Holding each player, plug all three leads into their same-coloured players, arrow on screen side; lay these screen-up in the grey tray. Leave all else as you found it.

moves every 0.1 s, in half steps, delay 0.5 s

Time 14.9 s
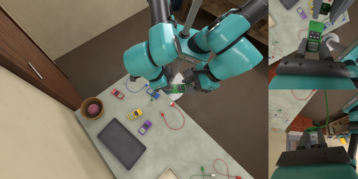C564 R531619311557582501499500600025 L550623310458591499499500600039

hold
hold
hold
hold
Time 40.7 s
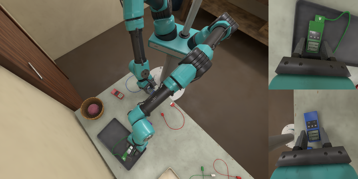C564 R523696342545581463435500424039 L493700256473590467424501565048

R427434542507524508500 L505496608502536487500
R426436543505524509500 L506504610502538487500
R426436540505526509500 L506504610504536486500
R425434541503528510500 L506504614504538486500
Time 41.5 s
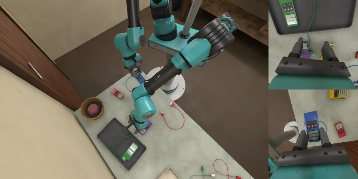C564 R498664356527588460418499442039 L495689286474594478452507588057

R457404525491528512500 L507504612504538486500
R464398521487526514500 L507504612502538487500
R466400517486526512500 L506504610502536487500
R468398516484526512500 L507504612504536486500
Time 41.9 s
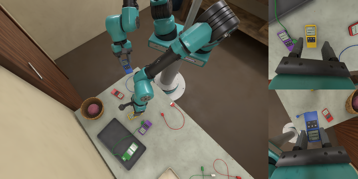C564 R483649365512589456408493460039 L497689311478596486478509597057

R468404516483526510500 L508504609504536486500
R478432513486518508500 L506504610502536487500
R490464506493510504500 L506504610502536487500
R497488502 L507502607502536487500
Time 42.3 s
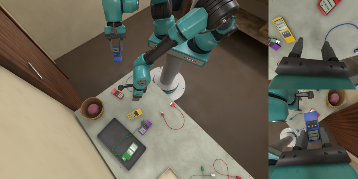C564 R473628370494586449404482481039 L498690335484598493507509599057

L506502603502534487500
R500502500498500501500 L505502573502524492500
L503502537501518495500
R500500500 L501500513501532497500
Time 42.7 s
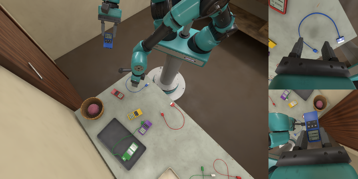C564 R468610373480579443403474498039 L500691359492600497534505594057

L499500503502556499500
L499500498500578500500
L499500498500594500500
L500500500499604498500
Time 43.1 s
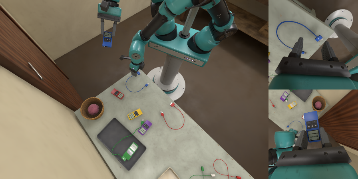C564 R468610373479579442403474499039 L501691377499600499554501584057

L500500500499604498500
L500500500500604500500
L500500500500602500500
L500500500499602498500
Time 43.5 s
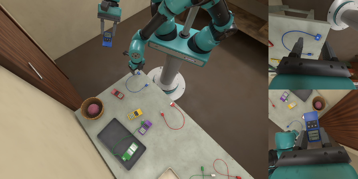C564 R468610374479579442403474499039 L501691378500600500586500550057

L500500500499604498500
L500500500500594500500
L500500500500578500500
L500500500500550500500
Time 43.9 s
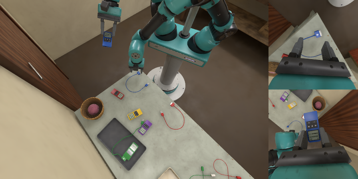C564 R468610374479579442403474499039 L501691378500600500597500475057

L500500500500522500500
hold
hold
hold
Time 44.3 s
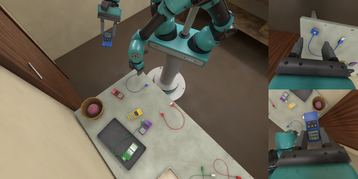C564 R468610374479579442403474499039 L501691378500600500555500417057

L504522502500500500478
L506542506
L503546505
L502540503
L501532502
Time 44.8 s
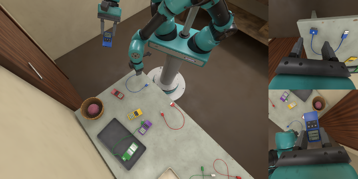C564 R468610374479579442403474499039 L501691378500600500541500409057

L500524500
L500514500
hold
L500506500500502500479
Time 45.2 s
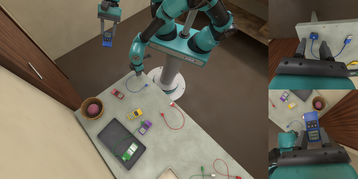C564 R468610374479579442403474499039 L502698379500600500541500409038

hold
hold
hold
hold
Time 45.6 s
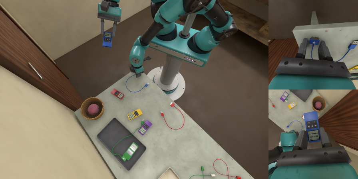C564 R468610374479579442403474499039 L502703379500600500541500409035

hold
L500480500
L502450499498496501500
L501420490502486503500
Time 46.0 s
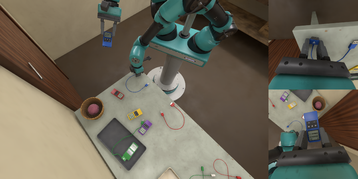C564 R468610374479579442403474499039 L502703379501600500540500409025

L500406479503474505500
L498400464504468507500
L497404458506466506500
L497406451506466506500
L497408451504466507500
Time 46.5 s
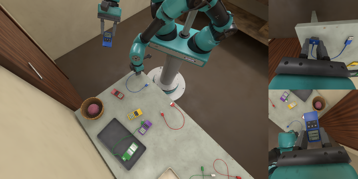C564 R468610374479579442403474499039 L502696379500600500543500410025

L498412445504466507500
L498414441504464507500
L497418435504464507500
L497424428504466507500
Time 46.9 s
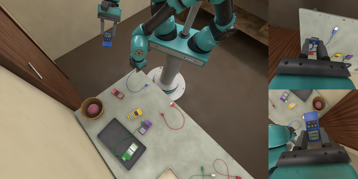C564 R468610374479579442403474499039 L502675371494600503563506423025

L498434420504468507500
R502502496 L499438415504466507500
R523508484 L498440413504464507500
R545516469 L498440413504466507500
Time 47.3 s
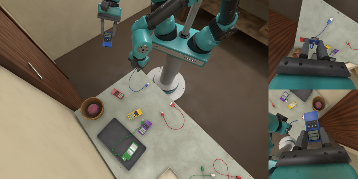C564 R468610374479579442403474499039 L501656359488599504581512442025

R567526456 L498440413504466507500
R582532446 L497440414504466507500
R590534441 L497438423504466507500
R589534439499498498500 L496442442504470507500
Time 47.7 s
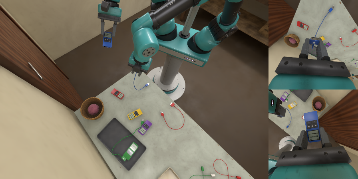C564 R468610373479579442403474499039 L501641341482598503592518465025

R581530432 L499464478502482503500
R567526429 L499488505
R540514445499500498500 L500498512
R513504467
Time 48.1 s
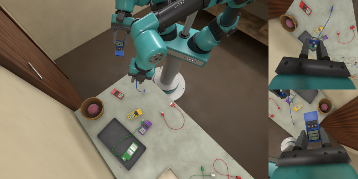C564 R483616363479579442404474500039 L500628323477597501597523490025

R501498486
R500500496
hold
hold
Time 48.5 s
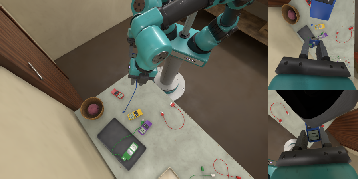C564 R500622349479579442403474499039 L499621319474597500597526501025

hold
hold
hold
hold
